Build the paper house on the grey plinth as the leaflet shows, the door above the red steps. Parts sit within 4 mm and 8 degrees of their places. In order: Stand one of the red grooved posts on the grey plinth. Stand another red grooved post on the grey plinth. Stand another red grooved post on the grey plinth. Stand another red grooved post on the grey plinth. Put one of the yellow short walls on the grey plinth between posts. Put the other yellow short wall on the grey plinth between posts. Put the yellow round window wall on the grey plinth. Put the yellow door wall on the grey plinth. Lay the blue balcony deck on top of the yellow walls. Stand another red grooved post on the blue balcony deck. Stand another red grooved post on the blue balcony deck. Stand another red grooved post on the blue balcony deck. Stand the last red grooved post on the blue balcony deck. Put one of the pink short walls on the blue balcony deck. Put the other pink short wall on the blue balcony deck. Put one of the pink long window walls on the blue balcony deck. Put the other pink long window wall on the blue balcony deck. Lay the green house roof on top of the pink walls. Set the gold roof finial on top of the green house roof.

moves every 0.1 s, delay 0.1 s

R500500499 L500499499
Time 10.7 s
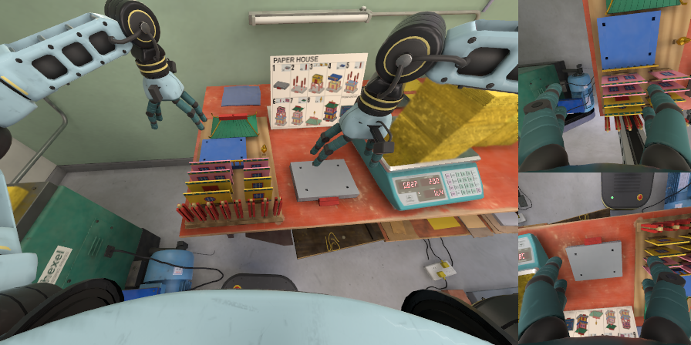C555 R551580319500600500400500503112t519434631i519566631m481566631r481434631e610519270 L444581353500600500600500497112t519566631i519434631m481434631r481566631e399537292 E502555

R500498499 L500497499
R500492499e499493501 L500492499e501493501
R500484499e499484501 L500484499e501485501
R500475499e499476501 L500475498e501477501
R500468498e499472501 L500468498e502472501
R500466498e499471500 L500466498e502470501
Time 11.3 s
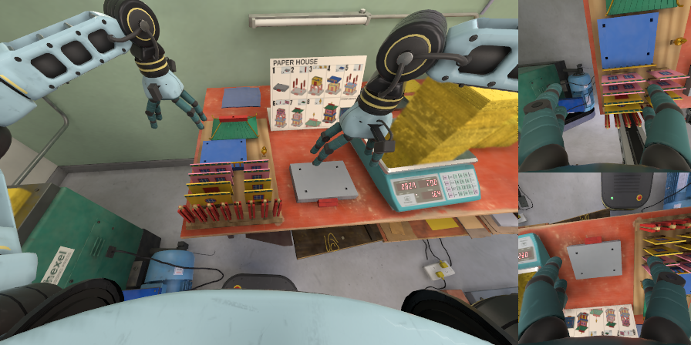C555 R551579319500600500400500503112t519434631i519566631m481566631r481434631e610517270 L444581353500600500600500497112t519566631i519434631m481434631r481566631e399536291 E502555

R500468499e499472501 L500468499e502471501
R500471499e499472501 L500471499e502472501
R500472499e499473501 L500472499e501473501
R500473499e499473501 L500473499e501474501
R500474498e500474501 L500474499e501474501
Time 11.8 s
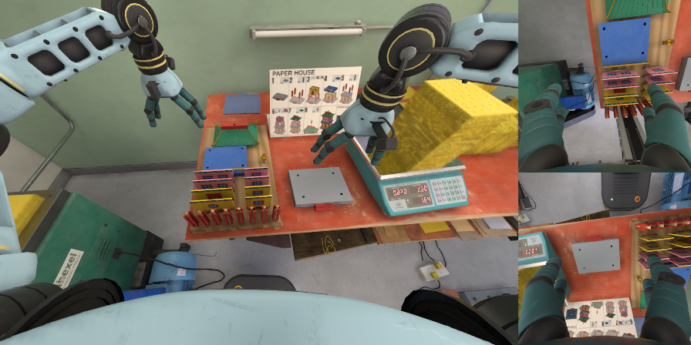C555 R551578319500600500400500503112t519434631i519566631m481566631r481434631e610517270 L444579353500600500600500497112t519566631i519434631m481434631r481566631e400535291 E502555

R500473498e500473501 L500473499e501474501
R500473499e500473502 L500473498e501473501
R500474499e499472502 L500474498e501473501
R500479499e500474502 L500479498e500475501
L500487499
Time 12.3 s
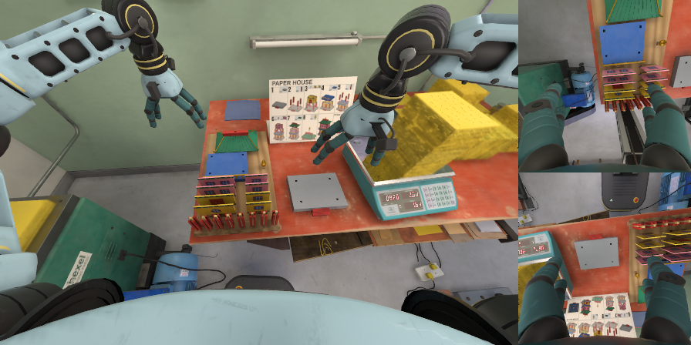C555 R551578319500600500400500503112t519434631i519566631m481566631r481434631e610517270 L444580353500600500600500497112t519566631i519434631m481434631r481566631e399536291 E502555

hold
hold
hold
hold
hold
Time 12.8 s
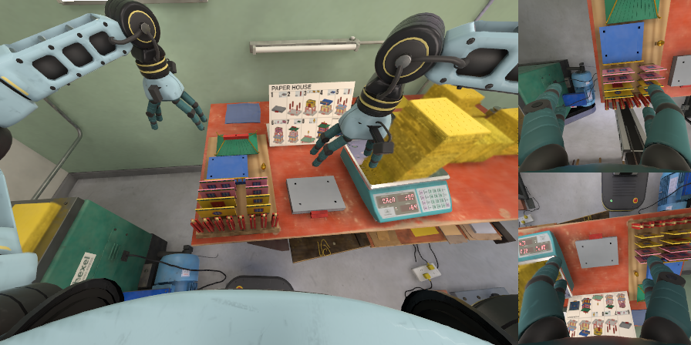C555 R551580319500600500400500503112t519434631i519566631m481566631r481434631e610519270 L444582353500600500600500497112t519566631i519434631m481434631r481566631e399537291 E502555

R505498493500499500500 L502502492500495500500t500495500i500505500m500505500r500495500
R510498488500497500500 L504507485500489500500t500488500i500512500m500512500r500488500
R517498479500495500500 L505512478500483500500t500488500i500512500m500512500r500488500
R523497472500493500500 L507514473500479500500t500489500i500511500m500511500r500489500
R529496465500492500500 L507516470500476500500t500489500i500511500m500511500r500489500
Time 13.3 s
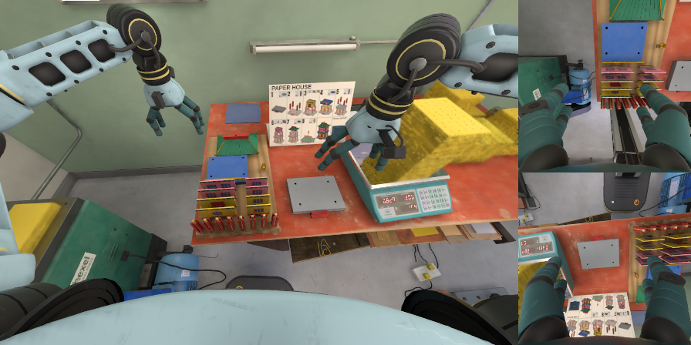C555 R555580315500600500400500500112t519434631i519566631m481566631r481434631e613520267 L445584349500600500600500509094t519554631i519445631m481445631r481555631e398538290 E502555

R533495461500491500500 L508517469500475500500t500489500i500511500m500511500r500489500
R533495461500491500500 L508517469500475500500t500489500i500511500m500511500r500489500
R531494463499491499500 L507517469500475500500t500489500i500511500m500511500r500489500
R526494468499492499500 L507517469499475499500t500496500i500511500m500511500r500489500
R522494473499493499500 L507518469499475499500t500496500i500504500m500504500r500496500
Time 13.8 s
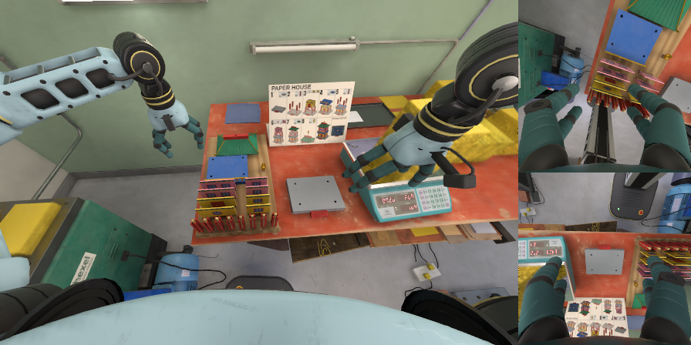C555 R567578301499600501401500488112t519434631i519566631m481566631r481434631e624532252 L448591338500600501591500542062t519538631i519460631m481460631r481540631e392540286 E502555

R517495479499495499500 L507518469499475499500t500497500i500505500m500505500r500495500
R513496484499496499500 L507518469500475500500t500492499i500509499m500509499r500491499
R508498490 L507518469500475500500t500498500i500503500m500503500r500497500e494501492
R504499494 L507518469499475500500t500491498i500514497m500514497r500486497e494503493
L507517470499475500500t500502500i500498500m500498500r500502500e495503494
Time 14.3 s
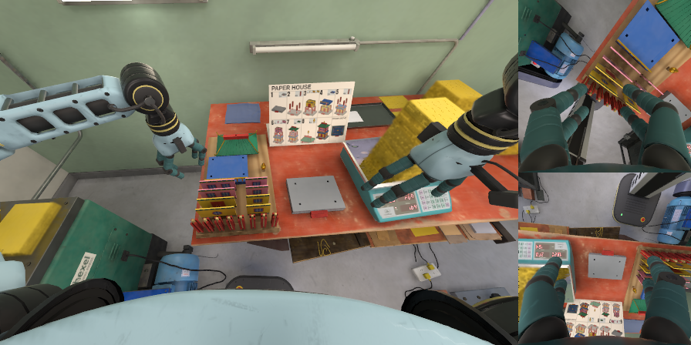C555 R573576294500600500402500482112t519434631i519566631m481566631r481434631e627542245 L451599325500600501568500573046t519532631i519469631m481469631r481531631e388543281 E502555

L507517470499475500500e494505494
L507518470500474500500i500493501m500493501r500507501e494506494
L507519470500475499500e495506494
L507521471500475499500
L506522472500475499500
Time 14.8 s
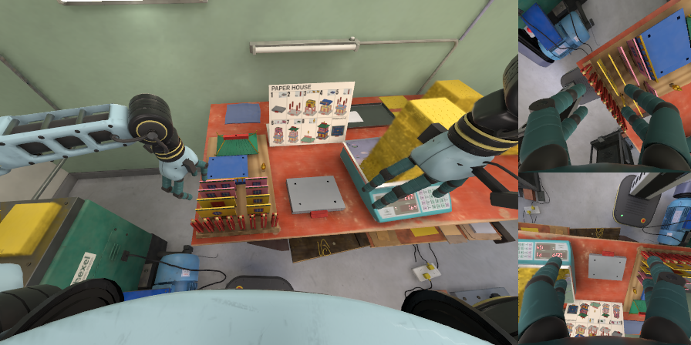C555 R573576294500600500402500482112t519434631i519566631m481566631r481434631e628542245 L454607313500600501539499592051t519534631i519467631m481467631r481534631e386545279 E502555

L506524474499475500500
L506525476499475500500
L505527479499476500500
L504527483500477500500
L502524488500480500500
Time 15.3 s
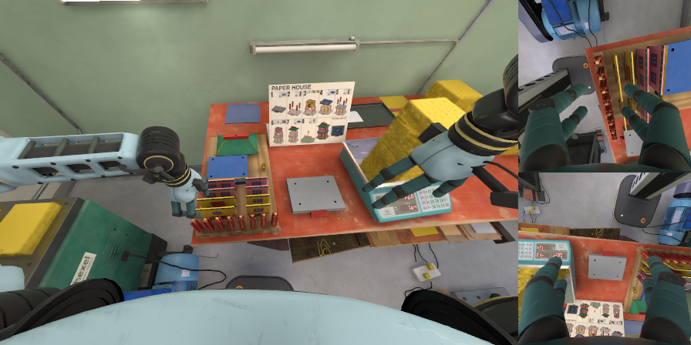C555 R573576294500600500402500482112t519434631i519566631m481566631r481434631e628542245 L456616305500600500509500600052t519534631i519466631m481466631r481534631e385548279 E502555

L501520492500484500500
hold
L500506498
hold
hold
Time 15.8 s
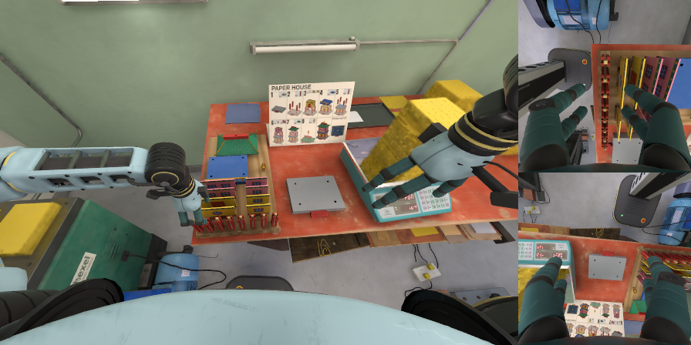C555 R573576294500600500402500482112t519434631i519566631m481566631r481434631e628542245 L456622303500600500492500600052t519534631i519466631m481466631r481534631e386551279 E502555

hold
hold
hold
R500499498
L499499498
hold
R499499498
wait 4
B501494500
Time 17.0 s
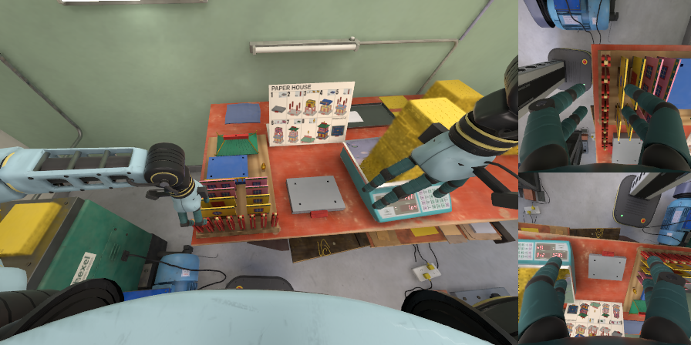C555 R573576294500600500402500482112t519434631i519566631m481566631r481434631e628542244 L456622303500600500492500600052t519534631i519466631m481466631r481534631e385551279 E502555

B503484500
R503500499 B505473500
B507463499
B508454499
B509447499
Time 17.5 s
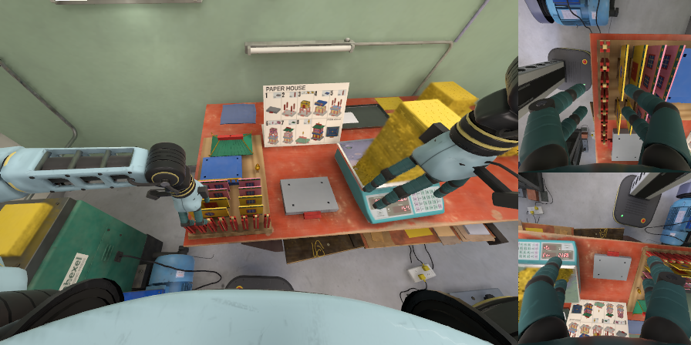C555 R574576294501600500402501482112t519434631i519566631m481566631r481434631e632542245 L457622303500600500492500600052t519534631i519466631m481466631r481534631e390551280 E502555

B510443499
B511441499
B511440499
B510442499
L500500499 B509446499
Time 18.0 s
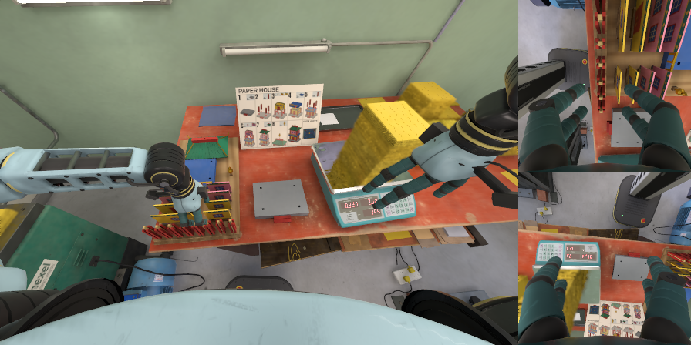C555 R573576294500600500402500482112t519434631i519566631m481566631r481434631e631542245 L456622303500600500492500600052t519534631i519466631m481466631r481534631e389551279 E502555

B508453499
B507461499
B505470500
B503481500
hold
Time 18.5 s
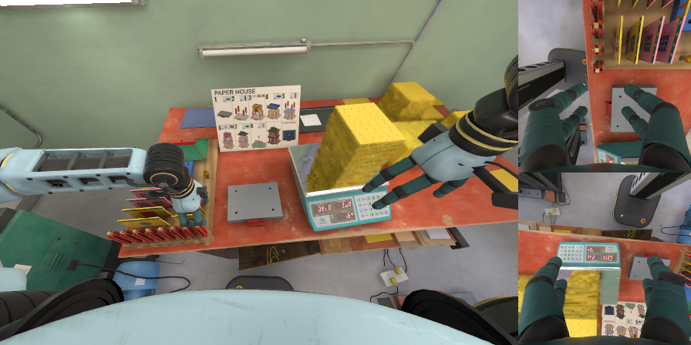C555 R573576294500600500402500482112t519434631i519566631m481566631r481434631e626541244 L455622302499600500492500600052t519534631i519466631m481466631r481534631e384551278 E502555

hold
hold
hold
hold
hold
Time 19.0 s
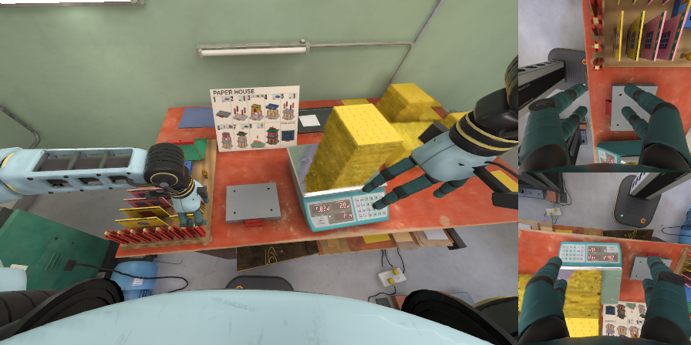C555 R573576294500600500402500482112t519434631i519566631m481566631r481434631e628542245 L457622303500600500492500600052t519534631i519466631m481466631r481534631e386551279 E502555

hold
hold
hold
E502500
E519504
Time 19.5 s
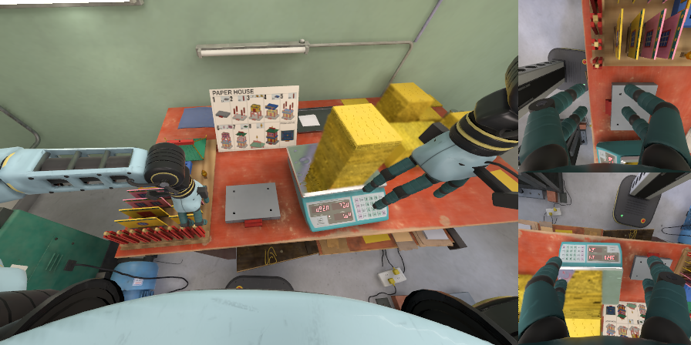C555 R573576294500600500402500482112t519434631i519566631m481566631r481434631e628542244 L456622303500600500492500600052t519534631i519466631m481466631r481534631e386551279 E502555

E547511
E574517
E585519
E573516
hold
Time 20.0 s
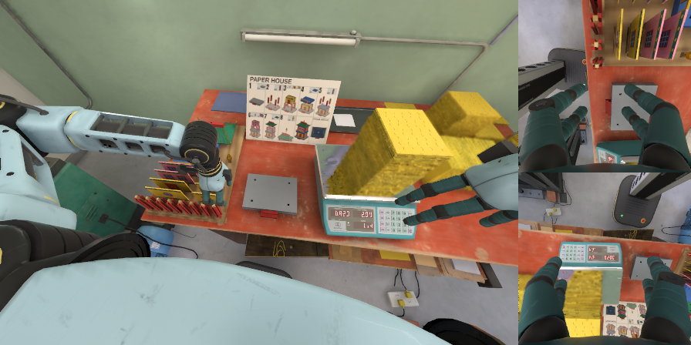C559 R588575271500600500401500511112t519434631i519566631m481566631r481434631e625541208 L478621314500600500522500598052t519534631i519466631m481466631r481534631e404550312 E519559

hold
hold
hold
hold
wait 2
L494515497t500491500i500510500m500510500r500490500
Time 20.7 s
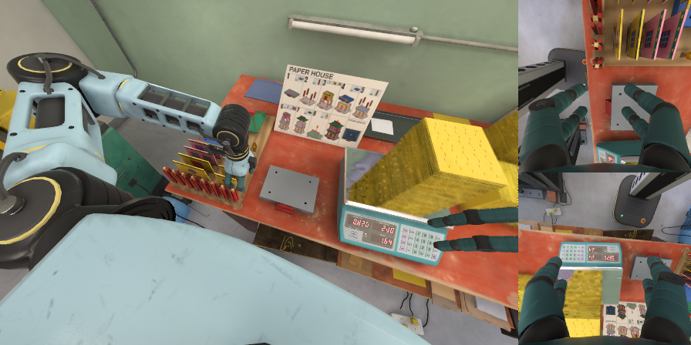C560 R591575262500600500403500522112t519434631i519566631m481566631r481434631e621540194 L487621316500600500533500595052t519534631i519466631m481466631r481534631e413550323 E525560

L489529495t500488500i500512500m500512500r500488500
L486539494t500488500i500512500m500512500r500488500
L486540494t500488500i500513500m500513500r500487500
L489536495t500493500i500507500m500507500r500493500
L491532496t500495499i500508498m500508498r500492498
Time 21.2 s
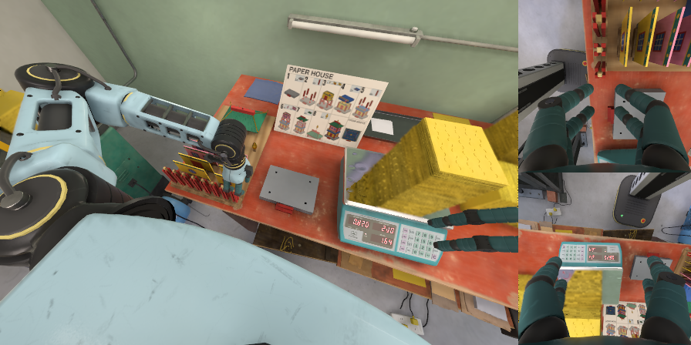C560 R591574261500600500403500522112t519434631i519566631m481566631r481434631e621540194 L484633315500600500533500595022t519519631i519481631m481481631r481519631e411555321 E525560

L494527497t500496500i500505500m500505500r500495500
L496523498t500496499i500507498m500507498r500493498
L497517498t500491496i500514494m500515494r500486494
L498512499t500499499i500502499m500502499r500498499
L498510500t500496499i500507498m500504499r500496499
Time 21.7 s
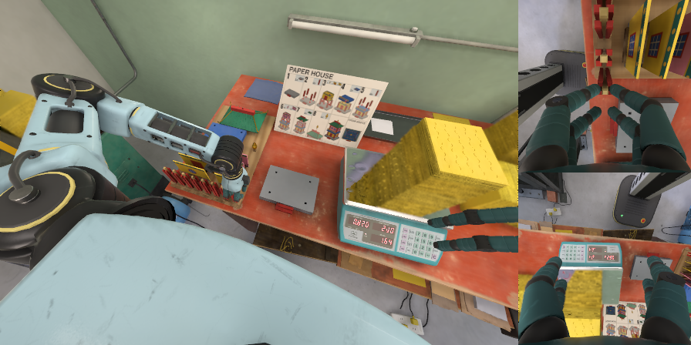C560 R591575262500600500403500522112t519434631i519566631m481566631r481434631e621540195 L482642314500600500533500594010t519514630i519487630m481493628r481508628e412558322 E525560

Li500506499
Li500507499
Li500509498
Lt500493498i500512496m500502499r500497499
Li500514495m500504498r500496498
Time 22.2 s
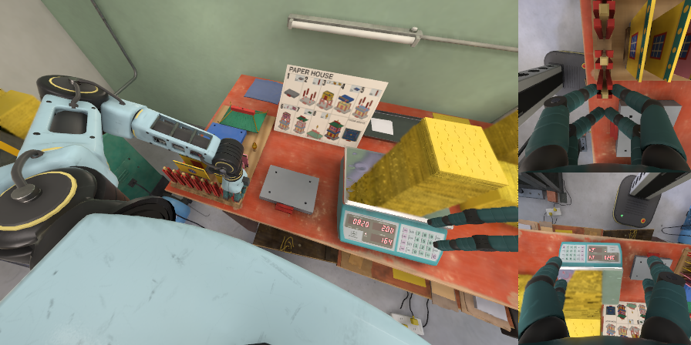C560 R591575262500600500403500522112t519434631i519566631m481566631r481434631e621540194 L482644314499600500533500595015t519515631i519485631m481493629r481507629e412559321 E525560

Lt500492498i500515495m500505498r500495498
L500498498t500491497i500516494m500506497r500494497
L500492499t500490496i500516493m500507497r500493497
L501484500t500489495i500518492m500508496r500492496e497491500
L506474501e499488502
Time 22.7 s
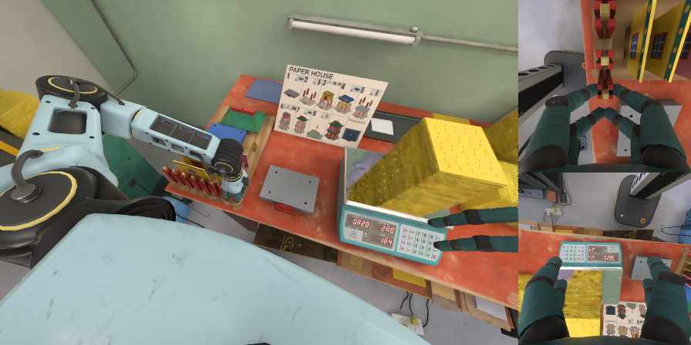C560 R591574262500600500403500522112t519434631i519566631m481566631r481434631e621540194 L482643314500600500533500595014t519515631i519485631m481494628r481506628e411558321 E525560

L514469502t500488495i500520490m500510495r500490495e508487507
L530472506t500487495i500522489m500511494r500489494
L547480510
L560488513t500485494i500524488m500513493r500487493
L567493514i500525487m500514492r500486492
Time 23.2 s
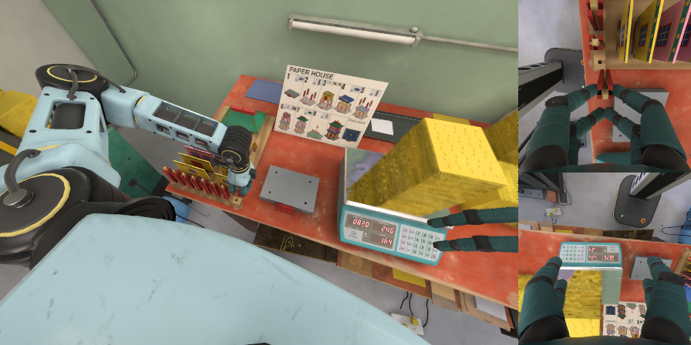C560 R591575262500600500403500522112t519434631i519566631m481566631r481434631e622540195 L492633317500600500533500595013t519515630i519486631m481494628r481506628e423555328 E525560

L569495514
L569496514e566502513
L569496514e565501508
L569496514
L570496515
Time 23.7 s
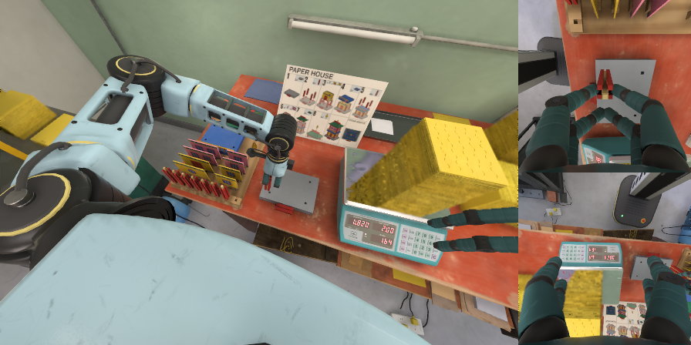C560 R591574261500600500403500522112t519434631i519566631m481566631r481434631e621540194 L519631322499600500533501595013t519515630i519486631m481495628r481505628e449555333 E525560

L569495515
L568496515
L565496514
L559497513
L552497511
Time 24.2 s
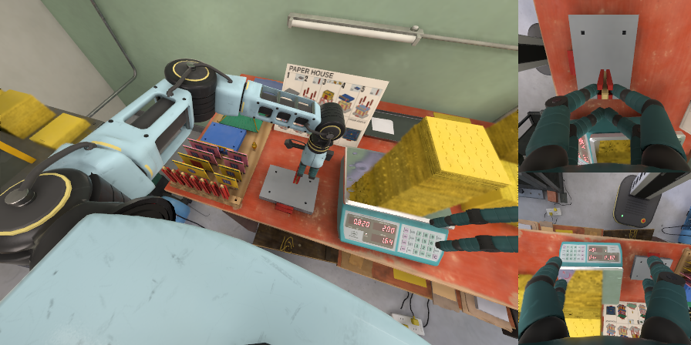C560 R591574261500600500403500522112t519434631i519566631m481566631r481434631e621540194 L546629328499600499533501594013t519515630i519486631m481495628r481505628e474557328 E525560

L543500509
L533504508
L521508506
L510511504
L502510502
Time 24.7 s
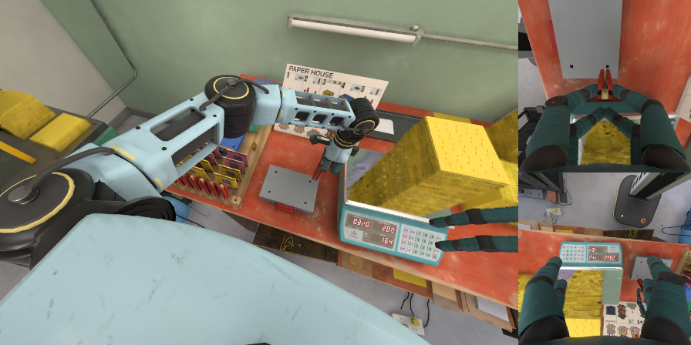C560 R591574261500600500403500522112t519434631i519566631m481566631r481434631e621540195 L561630332499600499533501594013t519515630i519486631m481495628r481505628e487560320 E525560

hold
hold
hold
hold
hold
L498501500
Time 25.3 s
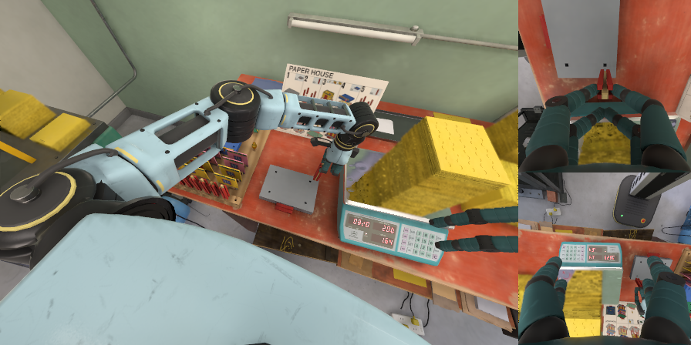C560 R591574261500600500403500522112t519434631i519566631m481566631r481434631e621540194 L562633332500600500533500595013t519515630i519486631m481495628r481505628e488561320 E525560

L497503500
L496505500
L495506500500500501500
L495506501
L496506501
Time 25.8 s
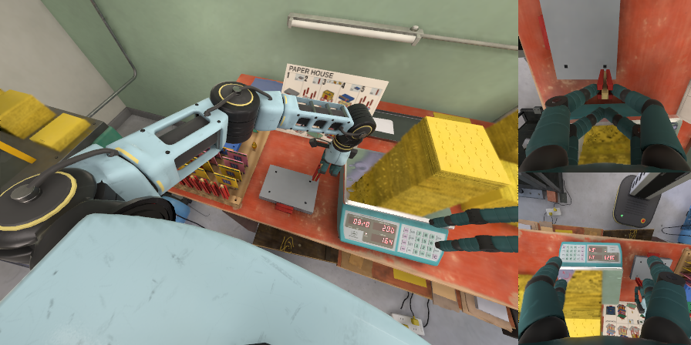C560 R591574261500600500403500522112t519434631i519566631m481566631r481434631e621540194 L561634332499600500533500595013t519515630i519486631m481495628r481505628e488561320 E525560

L496506501500500501500
L496505501
L495505501500500501500
L495505500501500501500
L496506500
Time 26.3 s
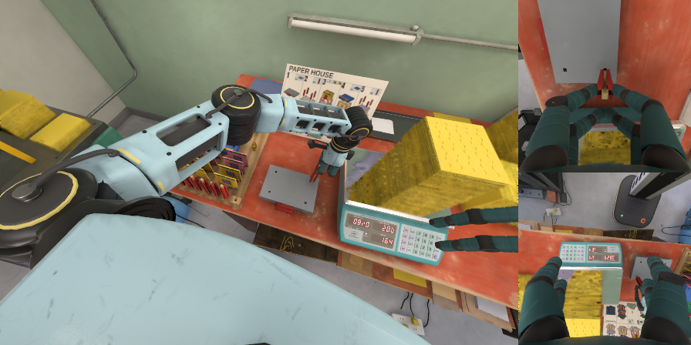C560 R591574261500600500403500522112t519434631i519566631m481566631r481434631e621540194 L560637333498600500533501594013t519515630i519486631m481495628r481505628e488563319 E525560

L497506500
L498506500
L498506500500500500500t500485495i500526486
L498507499
L498507499
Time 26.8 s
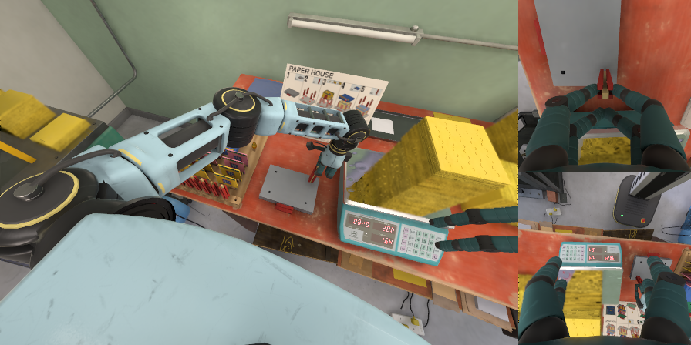C560 R591574261500600500403500522112t519434631i519566631m481566631r481434631e621540194 L559640333497600501533500594013t519515631i519486631m481495628r481505628e488564319 E525560

L499507499
L499506499
hold
L498499499
hold
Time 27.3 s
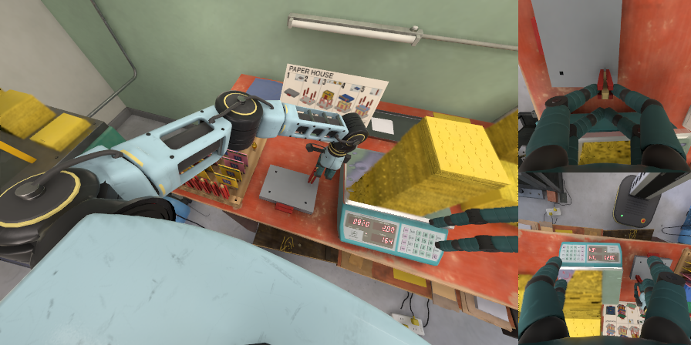C560 R591574262500600500403500522112t519434631i519566631m481566631r481434631e621540195 L560641333497600501533500595013t519515631i519486631m481495628r481505628e489565319 E525560

hold
hold
hold
hold
Lt500490496i500517492m500509495r500491495
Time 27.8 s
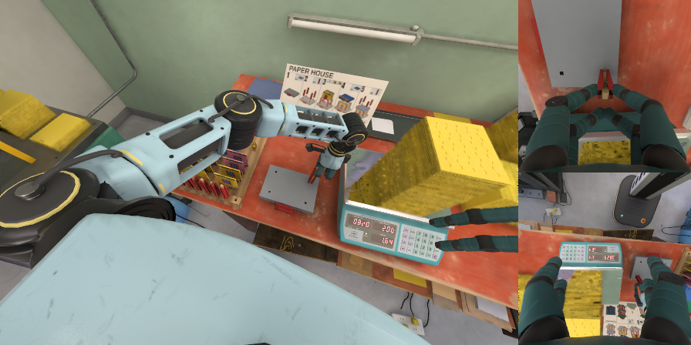C560 R591574261500600500403500522112t519434631i519566631m481566631r481434631e621540195 L559641333497600501533500594013t519515631i519486631m481495628r481505628e488565318 E525560

Lt500498499i500504498m500502499r500498499
L499499500t500502500i500498500m500498500r500502500
Lt500504500i500497500m500497500r500503500
Lt500506500i500494500m500491501r500509501
Lt500511500i500489500m500485502r500515502
Lt500507500i500491500m500485502r500515502
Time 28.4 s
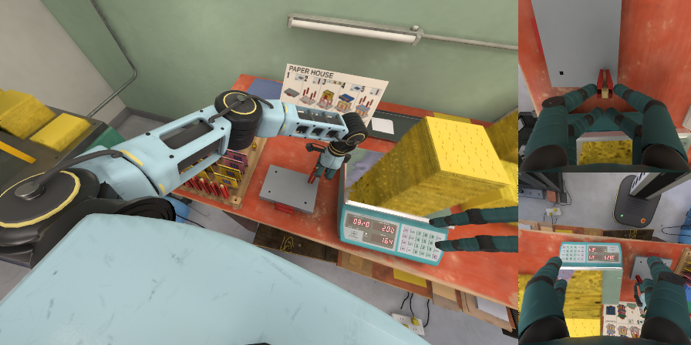C560 R591574261500600500403500522112t519434631i519566631m481566631r481434631e621540194 L560641333497600501533500595027t519522631i519479631m481486629r481514629e489565318 E525560

Li500495500m500489502r500511502
Lm500493501r500507501
Lm500496501r500504501
L498497499
L498490499
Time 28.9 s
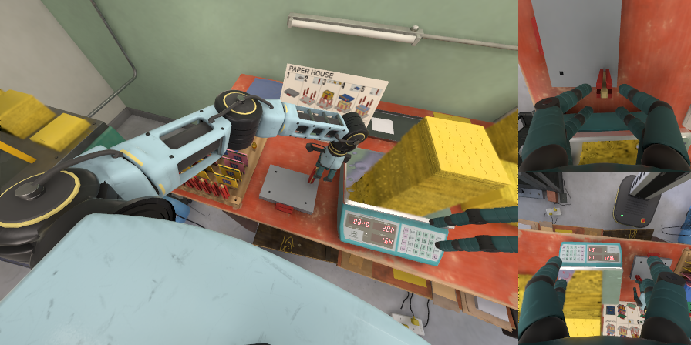C560 R591574261500600500403500522112t519434631i519566631m481566631r481434631e621540194 L560641333497600501533500594036t519526631i519474631m481475631r481525631e489565318 E525560

L496482499
L492472498
L482467496
L466468493
L450473491
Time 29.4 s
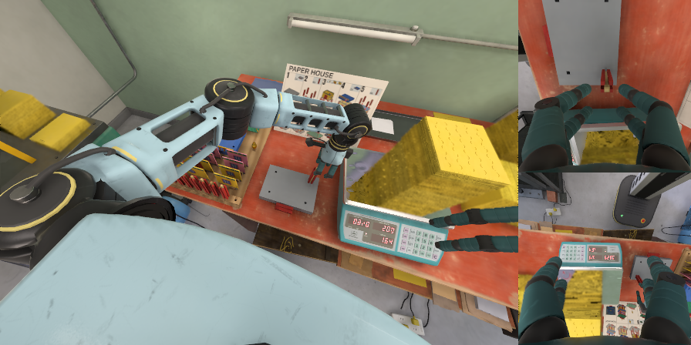C560 R591574261500600500403500522112t519434631i519566631m481566631r481434631e621540195 L555631332498600501533500595036t519526631i519474631m481474631r481526631e482559324 E525560

L438479489499500500500
L432483487
L429487486
L428489485498500500500
L428492485
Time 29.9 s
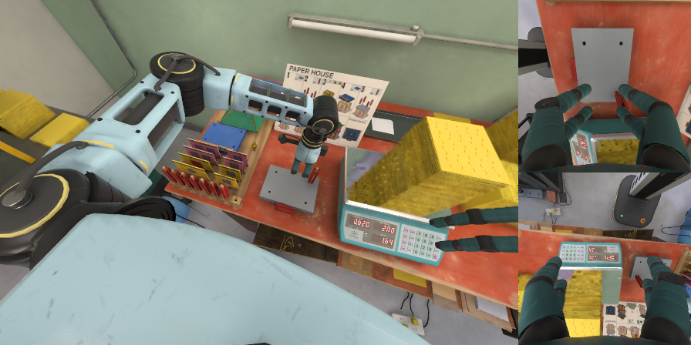C560 R591574261500600500403500522112t519434631i519566631m481566631r481434631e621540194 L530624328499600501533499594036t519526631i519474631m481474631r481526631e456553332 E525560

L428495485
L427498485
L427501486499499500500
L428504486
L429506486
